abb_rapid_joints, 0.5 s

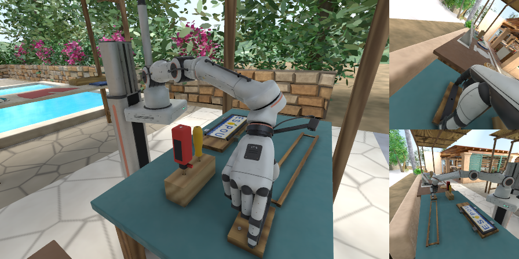R joints 39 74 28 -56 70 61, 668 -623 41, 10 -4 -99, -23 -97 1, 79, tips 21 -2 178, 21 134 179, 9 62 102, -14 57 91, -30 56 82. Torso joints 521. Base. Camera 638 -987 419, -30 87 -39, 95 32 -4
MoveAbsJ [38.9,74.5,28.0,-56.1,70.4,60.8], vmax, fine, tool0;
g_MoveTo 78.6;
Set_thumb [21.5,-2.3,177.9];
Set_index [21.4,133.6,179.0];
Set_middle [9.0,61.6,102.2];
Set_ring [-13.8,57.4,91.2];
Set_little [-30.0,55.9,82.3];
Set_torso [521.1];
Set_base [0.0,0.0,0.0];

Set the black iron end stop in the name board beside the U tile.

MoveAbsJ [38.0,68.6,35.5,-57.0,70.3,64.0], vmax, fine, tool0;
g_MoveTo 62.7;
Set_thumb [22.5,27.2,179.2];
Set_index [23.2,103.8,180.5];
Set_middle [9.0,61.6,93.8];
Set_ring [-14.2,58.4,83.6];
Set_little [-29.7,57.8,75.7];
Set_base [-0.1,0.0,0.0];
